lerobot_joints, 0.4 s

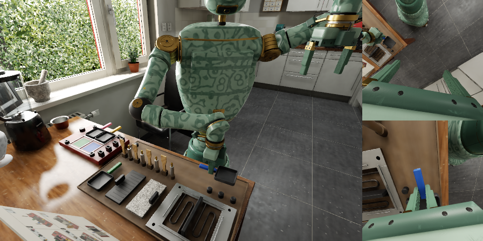R joints 57 27 -78 101 89 -108 47, 407 -91 67, 1 1 -100, -85 53 0, 15. L joints 141 49 -111 110 160 -115 95, 405 233 454, 0 0 -100, 0 100 0, 110. Torso joints 355. Base. Camera 925 -272 595, -87 9 -49, 11 99 0
{"right_j1.pos": 57.0, "right_j2.pos": 26.9, "right_j3.pos": -78.2, "right_j4.pos": 101.1, "right_j5.pos": 89.0, "right_j6.pos": -107.8, "right_j7.pos": 47.4, "right_grip.pos": 14, "left_j1.pos": 141.4, "left_j2.pos": 48.8, "left_j3.pos": -111.4, "left_j4.pos": 109.9, "left_j5.pos": 159.5, "left_j6.pos": -114.7, "left_j7.pos": 94.6, "left_grip.pos": 100, "t1.pos": 354.6, "forward.pos": 0.0, "left.pos": 0.0, "turn_left.pos": 0.0}

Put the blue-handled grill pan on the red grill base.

{"right_j1.pos": 60.7, "right_j2.pos": 45.8, "right_j3.pos": -75.5, "right_j4.pos": 119.9, "right_j5.pos": 99.5, "right_j6.pos": -111.2, "right_j7.pos": 36.0, "right_grip.pos": 0, "left_j1.pos": 141.4, "left_j2.pos": 48.8, "left_j3.pos": -111.4, "left_j4.pos": 109.9, "left_j5.pos": 159.5, "left_j6.pos": -114.7, "left_j7.pos": 94.6, "left_grip.pos": 100, "t1.pos": 354.6, "forward.pos": 0.0, "left.pos": 0.0, "turn_left.pos": 0.0}
